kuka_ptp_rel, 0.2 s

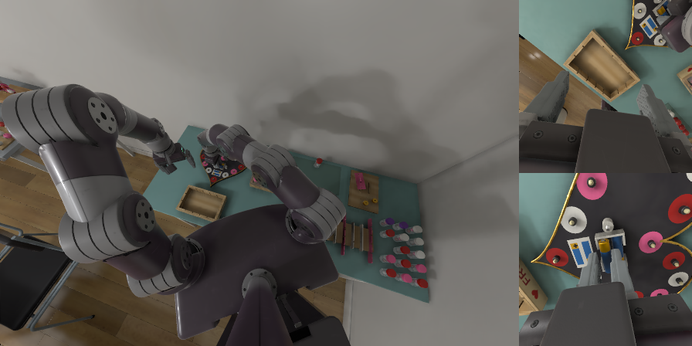R joints -28 75 18 43 0 44 -28, 523 60 55, -1 0 -100, 83 -56 0, 18. L joints 0 22 19 106 0 32 0, 426 190 259, 0 0 -100, 0 -100 0, 94. Torso joints 807. Base. Head -17 63. Camera 4 -17 883, 43 -14 -89, -30 -95 0

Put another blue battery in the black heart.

R: PTP_REL {A1 0.25, A2 -0.28, A3 -0.07, A4 0.11, A5 0.01, A6 0.25, A7 -0.26}
